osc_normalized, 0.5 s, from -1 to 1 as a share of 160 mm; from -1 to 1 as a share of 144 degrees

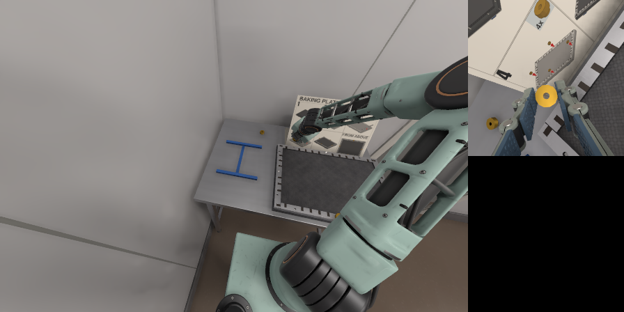R 636 -54 121, 54 -6 -84, -59 -73 -33, 29. Base. Head 12 52. Camera -8 150 715, 60 13 -79, 21 -98 0

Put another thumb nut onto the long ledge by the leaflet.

[0.027, -0.787, -0.030, -0.083, 0.059, 0.014, 1.00, 0.000, 0.000, 0.000, 0.000, 0.000]
